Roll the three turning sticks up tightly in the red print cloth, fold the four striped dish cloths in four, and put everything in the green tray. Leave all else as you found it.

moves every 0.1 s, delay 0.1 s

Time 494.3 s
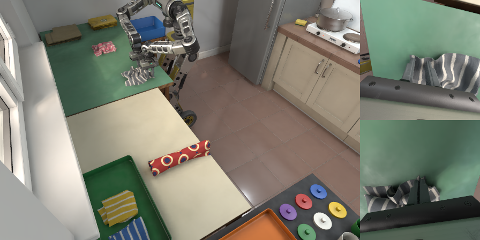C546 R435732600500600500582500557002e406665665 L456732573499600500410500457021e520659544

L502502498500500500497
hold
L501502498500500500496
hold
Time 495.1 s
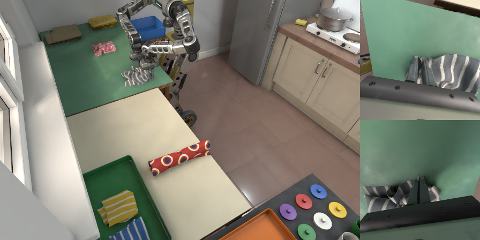C546 R435732600500600500582500557002e406665665 L457732571500600500410500457003e521658545

L502502498500500500500
hold
hold
hold
R498497500e498495500 L501498498
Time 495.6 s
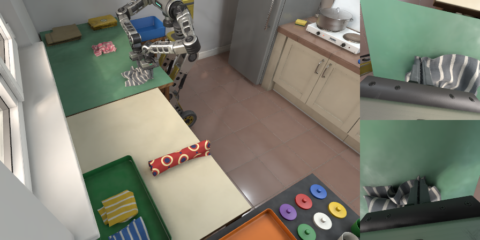C546 R435732600500600500582500557002e406665665 L457732571499600500410500457003e522658545

R498492501500501500500e497493500 L500493498500499499500
R498485502e495491502 L498485499500499500500
R497479504500501500500e494489502 L496478500
R495477504 L495476499500499500500
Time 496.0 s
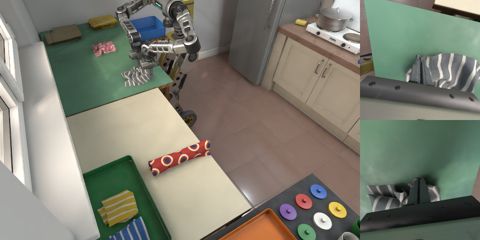C546 R434727600500600500583500556002e404661666 L457727571500600500410500456003e522656544

R495476504500501501500 L494476498500499500500
R491476504499501501500 L491477497499499501500e495492498
R487476503499502502500 L487476496499499502500
R481476503499502502500 L483475494499499503500
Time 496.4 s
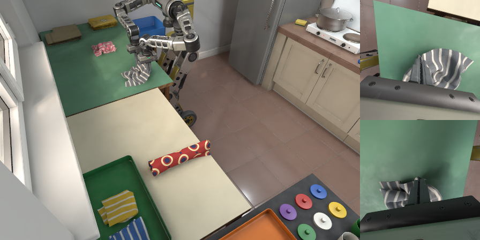C546 R431717602499600499584502555002e401656668 L453717570499600499411498455003e520654544

R477475502499501503500 L479475492499499503500
R472474501498501503500 L476474491498499503500
R470474500498502503500 L473474490498499502500
R469475500499502502500 L472475489499499502500
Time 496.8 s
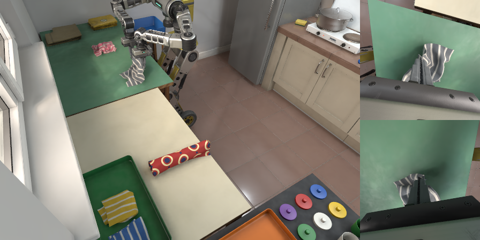C546 R421706603495600497585506553002e397650673 L444706566494600497412494454003e514652543

R469475499499501502500 L472476489499499503500
R470477498498501503500 L473478490498499503500
R471479496498501503500e497484505 L473479490498499503500
R469480494498501503500 L471479488498500503500
